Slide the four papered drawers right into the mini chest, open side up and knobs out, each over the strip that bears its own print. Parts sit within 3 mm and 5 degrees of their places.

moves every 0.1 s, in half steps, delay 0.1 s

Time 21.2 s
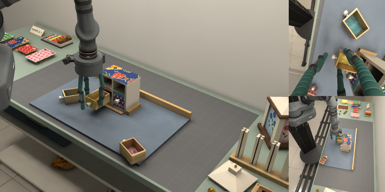C534 R461701539500600502460498592065e446569531

R506500508500496500500
R508498513500496500500
R512498516
R515500519
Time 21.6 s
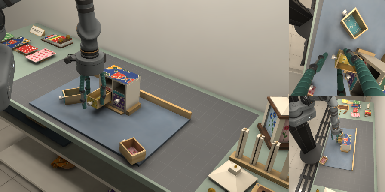C534 R462701541500600502458498591065e447569532

R517500524
R519500527
R519500527
R517498526
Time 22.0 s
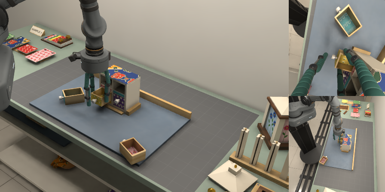C534 R466701546500600502458499591065e448571535

R513498519
R509500511500500500511
R505500506
hold
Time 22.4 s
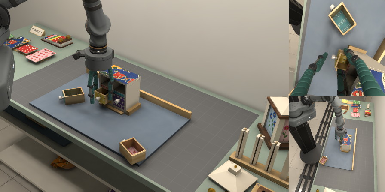C534 R468701549500600501458499591070e449572537

hold
R498500499
R494500494
R488498486
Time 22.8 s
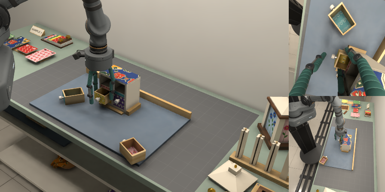C534 R468701549500600502458499591076e449572537

R475496471
R466496462
R454500467
R445504481
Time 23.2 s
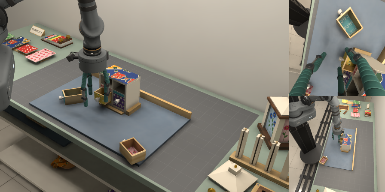C534 R462700543500600502458498591076e448569534

R450506499
R462504513
R483504520
R502502526
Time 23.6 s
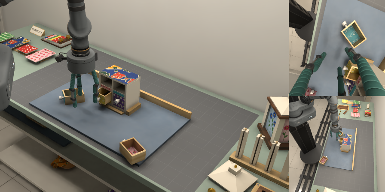C534 R453701544500600502458499591076e441569535

R518500529
R523500533
R520500529
R516500524
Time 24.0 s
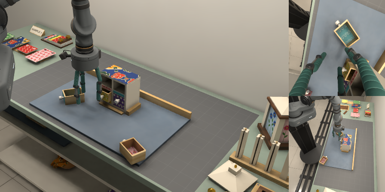C534 R457701550500600501458499591076e443570540

R510500514
R506500508
hold
hold
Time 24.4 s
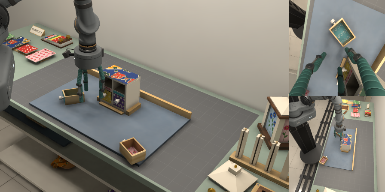C534 R458701552500600501458499591076e444570541

hold
R497498497
R494496492
R487486481
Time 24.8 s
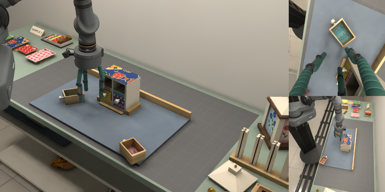C534 R458701552500600502458499591076e444570541

R481472473500500500510
R478446470
R479426473
R481414475
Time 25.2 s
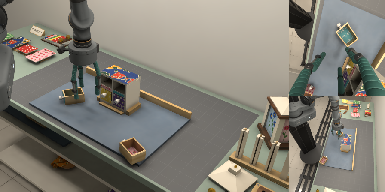C534 R454692547501600502458498591083e441563537

R483410476
R483408476499500502500
R484408478
R485416481
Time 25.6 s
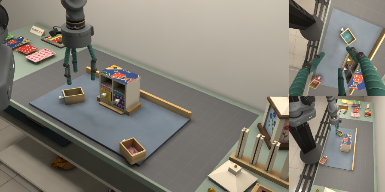C534 R451673542501600503458498591086e430547527

R486428483
R492452487
R496474492
R499490497
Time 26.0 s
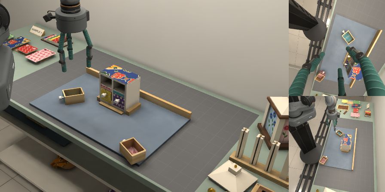C534 R448659539501600502458498591086e418538519

hold
R500500500500500500500
hold
hold
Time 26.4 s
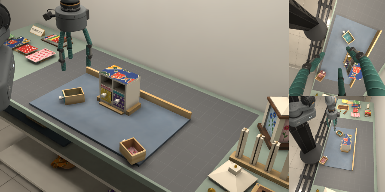C534 R448659538500600502458498591086e417537518

hold
R501500504
R503502509503498499500
R507504519507494498500
R509506526509492497500
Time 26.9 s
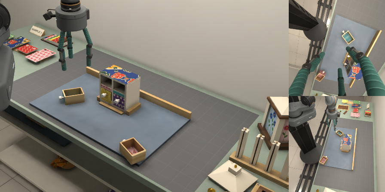C534 R448659539501600503457498590086e418537518

R514508534511490497500
R521508540514490494500
R528510544516488490500
R534510544514488488500
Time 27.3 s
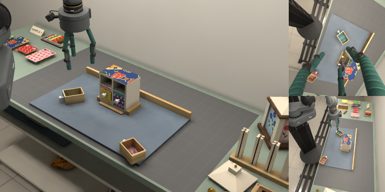C534 R451660546503599511451492587086e420538520

R544510541514488483500
R554510536510486480500
R559510525507488477500
R563512514501490475500e519514514
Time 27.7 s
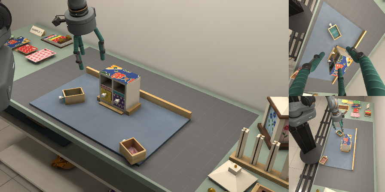C534 R460663555513597520442490581086e424541523

R566514498494490473500e520516517
R567516481487490475500e523516514
R564516464481490475500e519520512
R557518445470490476500e520518517
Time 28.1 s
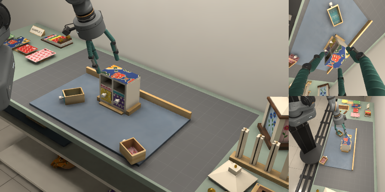C534 R474666555528594519435504576086e429545526

R565516420456482474500e522522517
R577508396439472474500e526526517
R575498383429468480500e528532517
R559492378425470487500e528530517
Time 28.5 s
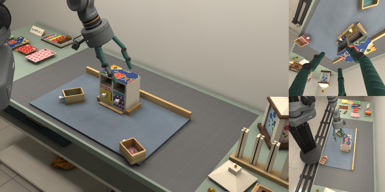C534 R489670539544590495429538559086e435549529

R540484380424472495500e528528517
R524478390427476504500e526532517
R512474401431480512500e519526512
R502474413438484516500e520526510
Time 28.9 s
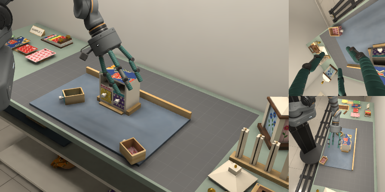C534 R498667514551576460422561515086e441555531

R496476427446488519500e519528512
R493478441455492517500e515524511
R491480455464494514500e512520510
R493486468474496511500e506516506
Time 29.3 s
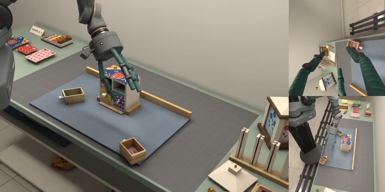C534 R497662498547562438414549484086e444560533

R497490482485498508500e506506502
R498496493
R501500498498500499500
hold
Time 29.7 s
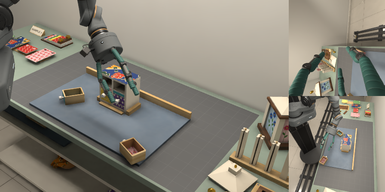C534 R496659493545557431412541477086e446561534

hold
R499508502
R497520503
R495546509
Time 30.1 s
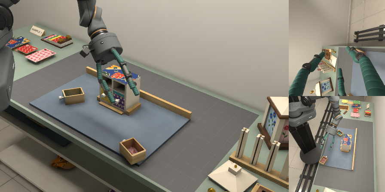C534 R496660493545556431412542477086e446562534

R494572511
R496598507
R499610504e530600524
R503604497e526594512
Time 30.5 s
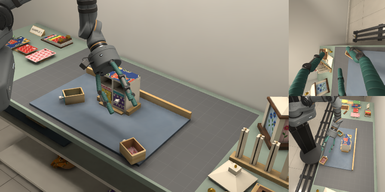C534 R495674495545556431412542476086e451575539

R504586493
R505556491
R504530495501498503500
R503510499
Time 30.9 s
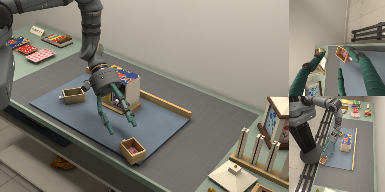C534 R496693493545556430412542477086e456593541

hold
hold
hold
hold
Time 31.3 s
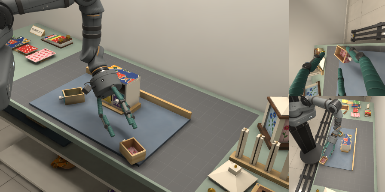C534 R496694493545556431412541476086e457594541

R501504498
R503512497502500501500
R507524492
R511534487503500503500
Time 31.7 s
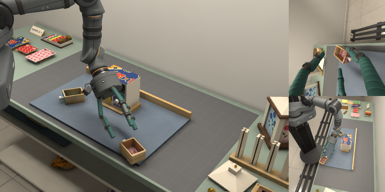C534 R497696493545557431412541476086e457594541

R511538485
R511536485
R509528486502500501500
R508522488
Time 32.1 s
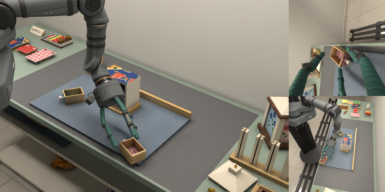C534 R499704489544558432411540477086e462602537

R507514492
R504508495
hold
hold
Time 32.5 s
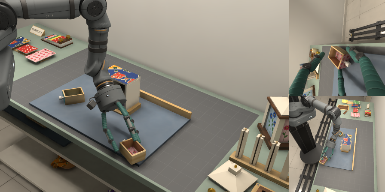C534 R500706488544559432411540477086e463604536

R500500500
hold
R500500500500500500474
hold
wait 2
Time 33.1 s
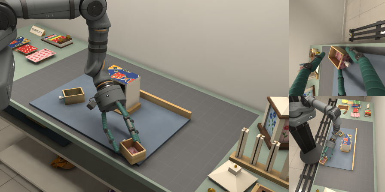C534 R500706488544559432411540477080e463604536

hold
hold
hold
R503492499500498500500
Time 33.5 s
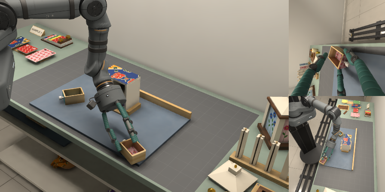C534 R500706488544559432411540477066e463604536

R507482498500496500490
R514466494500486500500
R523454493500474500500
R533452489498458499500
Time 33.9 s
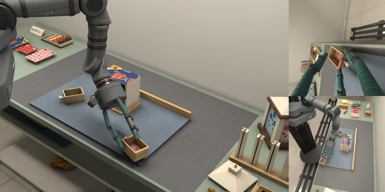C534 R502701487549559436413540470065e464600535

R537460489498448499500e505464430
R540468492500442500500
R542472492500440500500
R546476494500438500500
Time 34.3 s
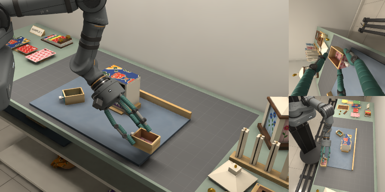C534 R510693485569559459431540440065e466591520

R549480492502438501500
R547480492502436501500
R547480490503436499500
R547482490503436499500
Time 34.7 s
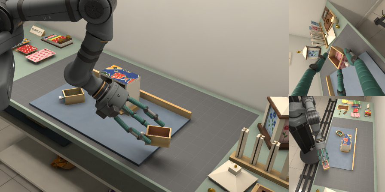C534 R519689484580560494463540416065e475587490

R547482490502436501500
R545484489502436501500
R543486489500436500500
R542486486500438500500
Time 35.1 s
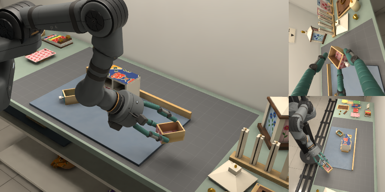C534 R529685482574560531504542409065e482583458

R542488486500438500500
R540490485498442499500
R534494486498452499500
R524496489498468499500
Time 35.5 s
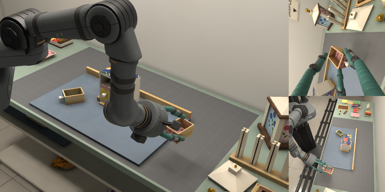C534 R537682480554560559542542419065e488579442

R512498495498482499500
R504498499
R502498501501498498500
hold
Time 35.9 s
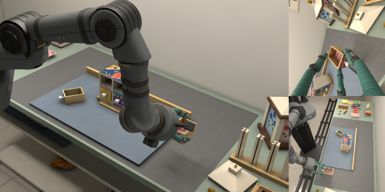C534 R539682479547560565552541425065e490580439

hold
B499500500
B496504500
R500500500 B491511500
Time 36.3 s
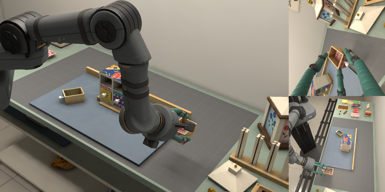C534 R539682478547560565552541425065e490580438

B484518500
B478526500
B472533501
B466538501
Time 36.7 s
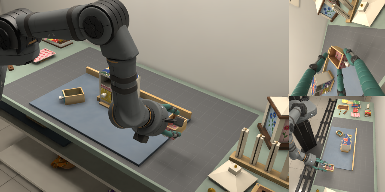C534 R530682485547560565552541425065e483581444

B462543501
B460548500
B457551500
B455551501
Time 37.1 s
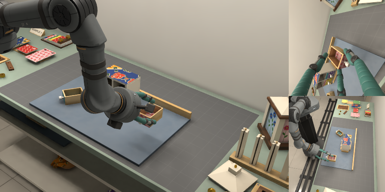C534 R510682501547560565552541425065e464580458

B455552501
B456552501
B457550501
B459547501
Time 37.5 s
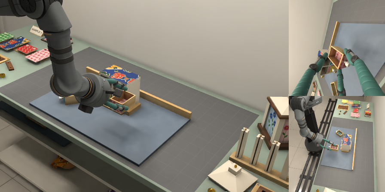C534 R486682519547560565552541425065e440580476

B463543500
B468538500
B473532501
B478526501
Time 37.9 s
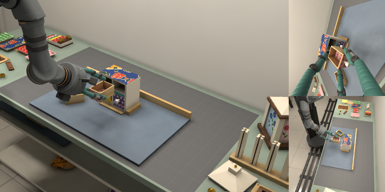C534 R467682533547560565552541425065e420580491

B484519500
B490511500
hold
hold
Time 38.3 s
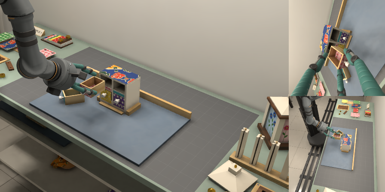C534 R459682539547560565552541425065e411580498

hold
hold
hold
hold
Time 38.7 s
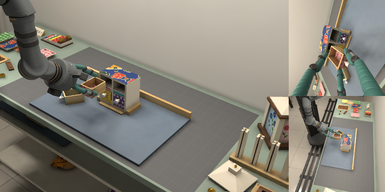C534 R460682539546560566553541426065e411580498

hold
R502500501
R503500503
R508502507
